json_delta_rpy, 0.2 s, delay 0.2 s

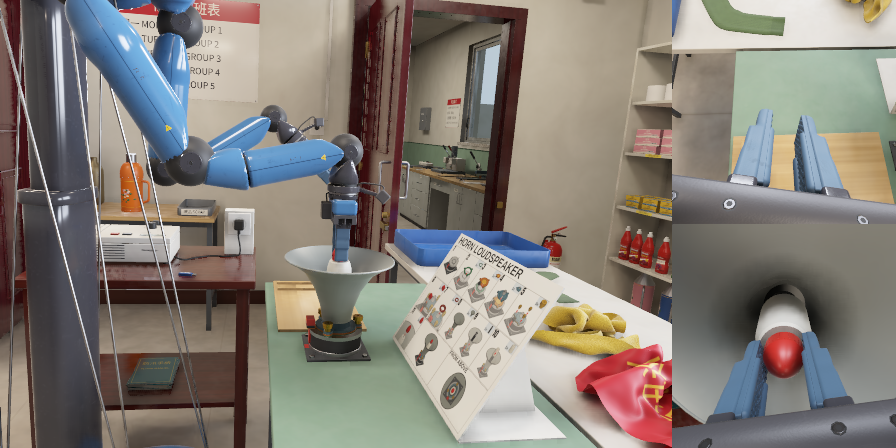R 541 -11 223, 0 0 -100, 24 -97 0, 32. L 461 351 354, 70 14 -70, 9 -99 -11, 22. Base. Camera 641 -1115 493, -10 98 -18, 99 11 5

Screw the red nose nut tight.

{"right": {"rotation": {"roll": 0.0, "pitch": 0.0, "yaw": -24.0}, "grip": 0.32}}
